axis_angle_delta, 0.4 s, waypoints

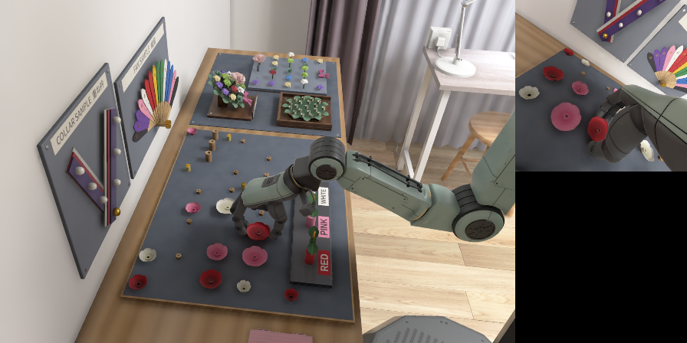R 549 214 37, 2 0 -100, 98 22 2, 51, tips 20 21 149, 30 91 150, 8 92 149, -13 49 73. Base. Camera 205 868 809, 37 -68 -63, -86 -50 4

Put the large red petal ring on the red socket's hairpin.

position: -2.7 0.2 5.9; rotation: 0.03 -0.06 1.00 2.8; gripper: 3.6; thumb: 0.0 0.6 -0.1; index: 0.0 -0.3 0.0; middle: 0.0 -0.4 0.0; ring: 0.0 0.2 -0.4
base: 0.0 0.0 0.0
